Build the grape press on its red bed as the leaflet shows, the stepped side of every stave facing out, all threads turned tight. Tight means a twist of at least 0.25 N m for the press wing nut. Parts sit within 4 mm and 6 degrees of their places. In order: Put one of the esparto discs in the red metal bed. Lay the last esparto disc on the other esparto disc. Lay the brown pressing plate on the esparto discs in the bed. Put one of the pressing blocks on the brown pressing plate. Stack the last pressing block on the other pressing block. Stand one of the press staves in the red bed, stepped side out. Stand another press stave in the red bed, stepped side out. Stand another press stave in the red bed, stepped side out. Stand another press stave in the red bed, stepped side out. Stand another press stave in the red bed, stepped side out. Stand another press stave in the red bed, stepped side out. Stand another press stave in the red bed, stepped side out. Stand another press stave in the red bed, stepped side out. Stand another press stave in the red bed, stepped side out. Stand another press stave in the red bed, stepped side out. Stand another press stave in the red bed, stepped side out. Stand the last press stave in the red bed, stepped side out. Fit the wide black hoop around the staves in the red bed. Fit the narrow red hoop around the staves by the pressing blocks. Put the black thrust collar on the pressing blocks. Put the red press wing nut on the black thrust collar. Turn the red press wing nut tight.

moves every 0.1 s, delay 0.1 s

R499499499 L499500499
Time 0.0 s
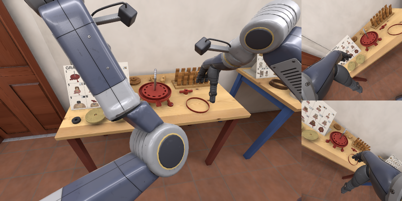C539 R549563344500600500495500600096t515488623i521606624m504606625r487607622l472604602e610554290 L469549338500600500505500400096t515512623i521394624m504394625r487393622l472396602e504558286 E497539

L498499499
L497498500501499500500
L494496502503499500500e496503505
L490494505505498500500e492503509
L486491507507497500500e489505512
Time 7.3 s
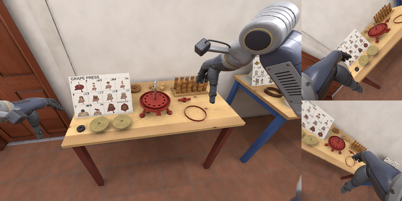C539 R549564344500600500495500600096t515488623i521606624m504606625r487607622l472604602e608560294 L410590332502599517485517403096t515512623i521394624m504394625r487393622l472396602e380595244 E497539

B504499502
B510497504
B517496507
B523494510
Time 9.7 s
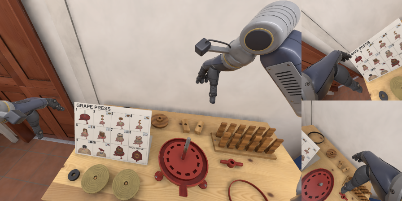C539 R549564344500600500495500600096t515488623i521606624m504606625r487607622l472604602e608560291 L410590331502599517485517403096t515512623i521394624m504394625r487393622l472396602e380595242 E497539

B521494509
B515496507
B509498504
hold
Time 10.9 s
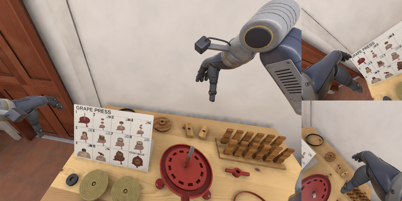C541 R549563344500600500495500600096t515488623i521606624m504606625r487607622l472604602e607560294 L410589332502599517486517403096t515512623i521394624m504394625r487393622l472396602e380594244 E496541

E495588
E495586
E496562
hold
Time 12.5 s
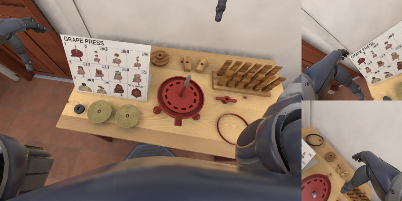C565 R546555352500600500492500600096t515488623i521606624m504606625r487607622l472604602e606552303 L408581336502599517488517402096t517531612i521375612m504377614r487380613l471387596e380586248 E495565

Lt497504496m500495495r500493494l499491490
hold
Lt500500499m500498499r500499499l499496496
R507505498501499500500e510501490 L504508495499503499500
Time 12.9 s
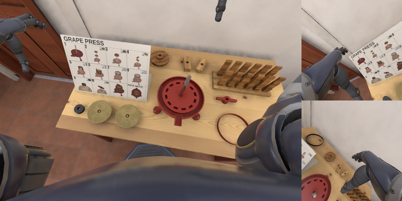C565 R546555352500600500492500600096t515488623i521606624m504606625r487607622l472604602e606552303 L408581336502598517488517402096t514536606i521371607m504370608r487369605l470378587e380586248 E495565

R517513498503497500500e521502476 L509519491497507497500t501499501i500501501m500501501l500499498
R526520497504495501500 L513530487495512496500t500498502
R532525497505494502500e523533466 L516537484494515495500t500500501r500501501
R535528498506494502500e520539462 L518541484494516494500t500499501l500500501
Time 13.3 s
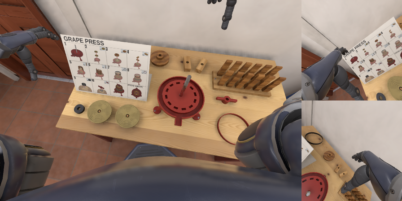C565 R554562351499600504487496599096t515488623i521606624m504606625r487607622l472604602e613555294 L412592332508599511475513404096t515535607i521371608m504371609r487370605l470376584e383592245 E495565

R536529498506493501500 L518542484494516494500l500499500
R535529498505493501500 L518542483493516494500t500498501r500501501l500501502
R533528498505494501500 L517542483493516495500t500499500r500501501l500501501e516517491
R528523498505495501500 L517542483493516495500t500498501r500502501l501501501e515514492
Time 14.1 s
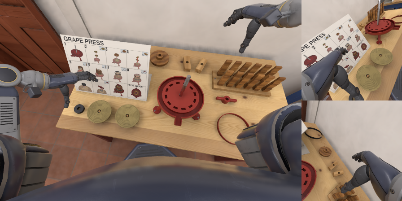C565 R577582351495598517472483595096t515488623i521606624m504606625r487607622l472604602e618585267 L428630317524595482433503426096t515534609i521372608m504371609r487373607l471379588e397609238 E495565

R500499499 L518542484494516495500t500492505i500504502m500503502r500501501e510508503
L515538487495512496500t500499502i500501501m500501501
L510532490496508497500t500496503i500503502m500501500
L505520494498505498500t500490505i500506504m500503501
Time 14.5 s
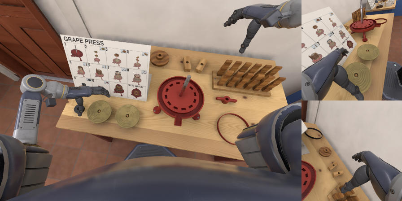C565 R578582351495598517472482594096t515488623i521606624m504606625r487607622l472604602e618586266 L435647310526591468420503441096t515530612i521374610m504373611r488373608l470378588e402614238 E495565

Lt500502498i500499499m500499500
L499500499t500500501i500500501m500501501
Lt500496502i500502501m500502501
Lt500493504
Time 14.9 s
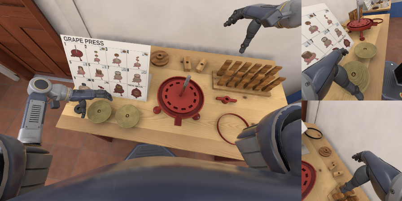C565 R578582351495598517472482594096t515488623i521606624m504606625r487607622l472604602e618585266 L436651309527590466418503443096t515527614i521376611m504374611r488374608l470378587e403615238 E495565

Lt500506496i500498499m500499500
Lm500498500
hold
hold
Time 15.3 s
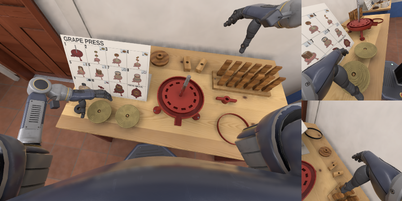C565 R578582351495598517472482594096t515488623i521606624m504606625r487607622l472604602e618585266 L436651309526590467418503443096t515530612i521375611m504374612r488374608l470378587e403615238 E495565

hold
L500500499
R499499498
L499500499
R500499498
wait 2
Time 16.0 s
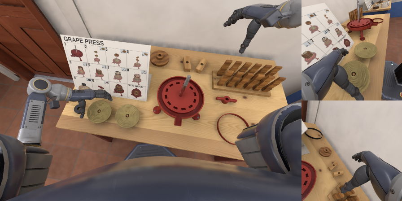C565 R578582351495598517472482594096t515488623i521606624m504606625r487607622l472604602e618585266 L436651309526590467418503443096t515531611i521375611m504374612r488374608l470378587e403615238 E495565

L500510499
L500520499
L500522499
L499520500
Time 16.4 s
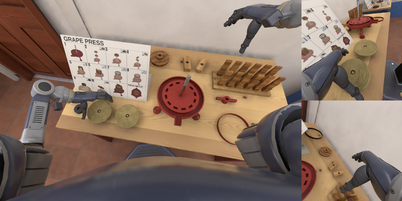C565 R578582351495598517472482594096t515488623i521606624m504606625r487607622l472604602e618585266 L436657309527590466418503443096t515531611i521375611m504374612r488374608l470378587e404616238 E495565

L499512499
hold
hold
Lt500497502i500504503m500504503r500504504l501504504
Lt500491507i500512509m500512509r500512509l501511510
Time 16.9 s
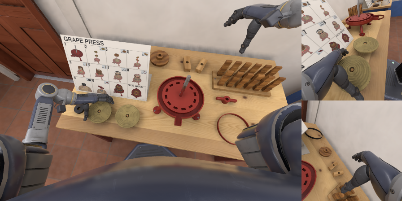C565 R578582351495598517472482594096t515488623i521606624m504606625r487607622l472604602e618585266 L435661309526590467418503443096t515532611i521375611m504374612r488374608l470378587e406617238 E495565

Lt500489508m500512509r500513509l501511510
Lt500500501i500512508m500512508r500512507l501510508
Lt500503497i500500499m500497497r500502501l500501501
Lt500498500i500500499m500496496
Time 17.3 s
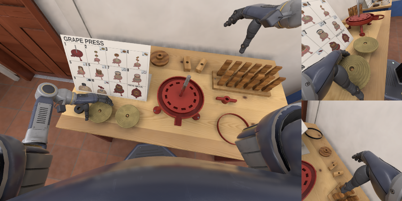C565 R578582351495598517472482594096t515488623i521606624m504606625r487607622l472604602e618585266 L435661310526590467418503443096t515526616i521384619m504385621r488387618l472390598e406617238 E495565

Lt500493503i499498497m500497496
L500500499i500504501m500503501r500502501l500502501
Li500505502r500503502
Lt499497501i500506503m500503502r500503502l500502502
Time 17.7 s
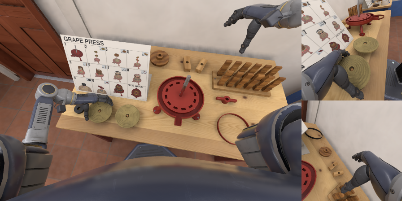C565 R578582351495598517472482594096t515488623i521606624m504606625r487607622l472604602e618585266 L435661309526590467418503443096t516524616i521384617m504383618r488386618l472390598e406617238 E495565

Lt500496502i500507504m500503502r500502501l500502501
L500497499t499495502i500508504m500504502r500502501l500502502
L500486499t499494502i500510504m500505502r500502501e493496500
L501472500t499492503i499510504m500505502r500502501l500502502e490493501
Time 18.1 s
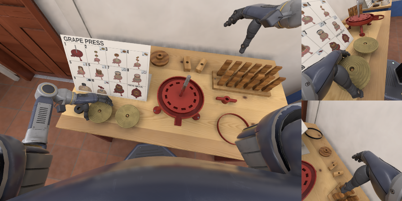C565 R578582351495598517472482594096t515488623i521606624m504606625r487607622l472604602e618585266 L436660309526590467418503443096t516522618i521385619m504386620r488389620l471393600e406617238 E495565

L509463501r500503501e491494504
L519461501500501500500
L529461503500502500500
L536462505500503500500
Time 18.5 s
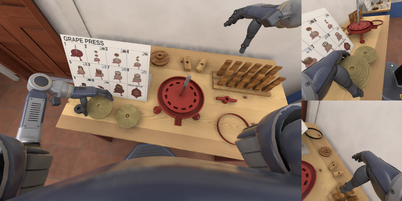C565 R578581351495598517472482594096t515488623i521606624m504606625r487607622l472604602e619585266 L441644310526591467417503444096t516521618i521385619m503386621r487390620l472396602e402614240 E495565

L540463505500503500500
L540464505500503500500t498494501i500511504r501503501e492491529
L540464505500503499500e492488533
L540464505500503499500
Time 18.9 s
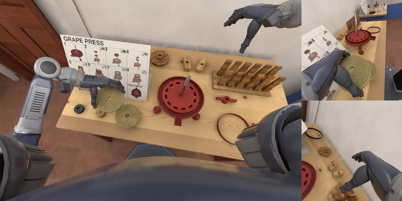C565 R577582351495598517472482594096t515488623i521606624m504606625r487607622l472604602e618585266 L459627313523591465415502448096t516521618i521385619m503386621r487390620l472396602e399611250 E495565

L541465505500503499500
L543467505500503499500
L545470505500503500500
L546472506500503500500t497494502i499511504m501505501r500504501e509479547
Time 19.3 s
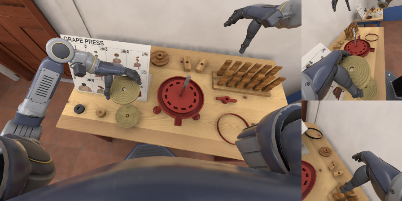C565 R578582350495598517472482594096t515488623i521606624m504606625r487607622l472604602e618585266 L478613315522591464412502452096t516521618i522386619m504386621r488390620l472396602e399605268 E495565

L547475506500503499500e514479545
L548479506500503499500e521481543
L550483506501503499500e527482540
L552487507501503499500e532482537
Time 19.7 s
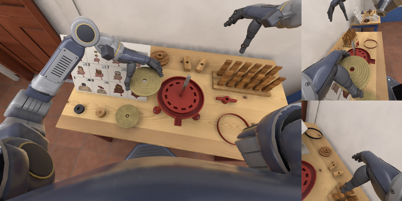C565 R578582350495598517472482594096t515488623i521606624m504606625r487607622l472604602e618585266 L499602318520591462410502457096t515522618i522386620m504386621r487390620l472396602e406596289 E495565

L552491507500503499500e536484533
L552495507500503499500e539485529
L552497507501504500500
L551498507501503500500
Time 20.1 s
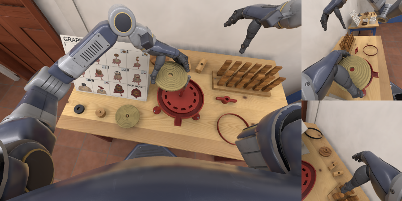C565 R577582350495598517472482594096t515488623i521606624m504606625r487607622l472604602e618586266 L523599321518590461407502462096t515522618i522386620m504386621r487390620l472396602e421588304 E495565

L541503506501502499500
L529507504501502499500
L514506502t499494502i498510504m501503501
hold
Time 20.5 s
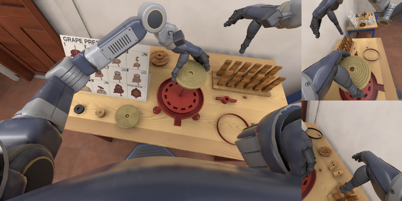C565 R577582350495598517472482594096t515488623i521606624m504606625r487607622l472604602e618585266 L539600323516591461406502467096t515522618i521386620m504386621r487390620l472396602e437584310 E495565

L497500500
hold
hold
hold
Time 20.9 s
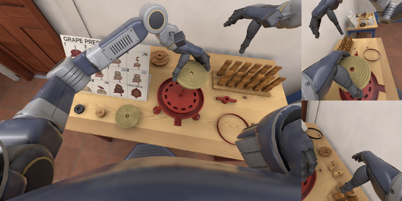C565 R577582350495598517472482594096t515488623i521606624m504606625r487607622l472604602e618585266 L540601323517591461406503466096t516522618i521386620m504386621r487391620l472396602e438584310 E495565

L498500500498500498500
L497501500496500496500
L496504500496500496500
L496508500497500497500e496507496
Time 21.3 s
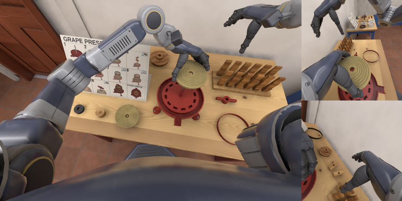C565 R577582350495598517472482594096t515488623i521606624m504606625r487607622l472604602e618585266 L539601324520588458406505466096t516522618i521386620m504386621r487391620l472396602e437586309 E495565

L498512499498500498500e497507496
L499517498e499509495
L499527499e499513493
L499536499
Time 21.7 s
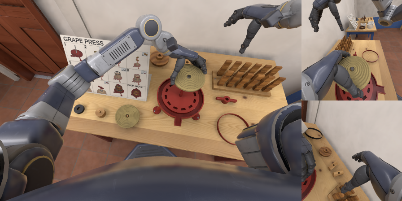C565 R577582350495598517472482594096t515488623i521606624m504606625r487607622l472604602e618585266 L539608324522587455406506466096t516522618i521386620m504386621r487391620l472396602e436590307 E495565

L498543499
L498546499
L499548499e502517487
L499546499
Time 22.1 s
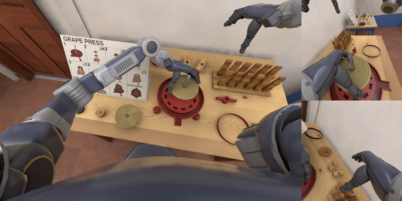C565 R577582350495598517472482594096t515488623i521606624m504606625r487607622l472604602e618585266 L539627324522587455406506466096t516522618i521386620m504386621r487391620l472396602e436599302 E495565

L499536499
L499525499
L499513499
hold
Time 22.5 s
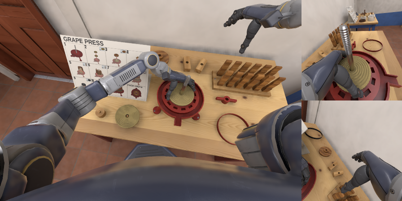C565 R577582350495598517472482594096t515488623i521606624m504606625r487607622l472604602e618586266 L539642324522587455406507466096t516522618i521386620m504386621r488390620l472396602e437604297 E495565

L499502498
hold
hold
hold
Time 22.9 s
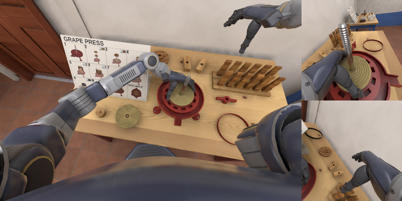C565 R577582350495598517472482594096t515488623i521606624m504606625r487607622l472604602e618586266 L539642324523587456406508466096t516522618i521386620m504386621r489390620l472396602e437605297 E495565

Lt499495502i499507503m501502501r499503501
Lt499499501i500502501m500501500r500501500
Lt500501500i500499500m500499500r500499500
Lt500502499i500498499m500498499r500498499l500498499
Lt504503498i499497498m500497498r499497498l500496498
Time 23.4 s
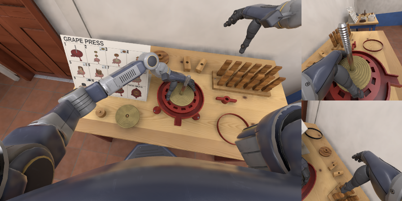C565 R577582350495598517472482594096t515488623i521606624m504606625r487607622l472604602e618586266 L539642324523587456406507466096t516523618i522385620m504385621r489389619l472396602e437605297 E495565

Lt502504497i500496496m500496496r499496497l500496497
Lt498505496i500493494m500494495r499494495l500488490
Lt496503497i500495495r499493495l500489491
Li500498498r499490493
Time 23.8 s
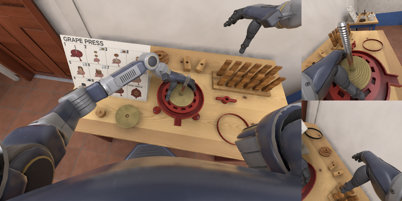C565 R577582350495598517472482594096t515488623i521606624m504606625r487607622l472604602e618585266 L539643324522587456406506466096t518528615i521380616m504381617r489385616l472392600e437605297 E495565

Lt499500500r498488493
L500496500r498488493l499496497
L500483499r500499500
L499468499r500504503l499496497
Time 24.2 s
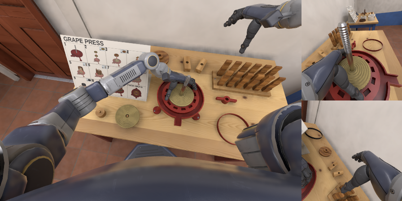C565 R577582350495598517472482594096t515488623i521606624m504606625r487607622l472604602e618585266 L539642324522587455406506466096t515529613i521378614m504378615r487373608l472385594e438605297 E495565

L499455499e496482515
L499447499r500502502e496477518
L499444499e499476517
L499445499e501476516
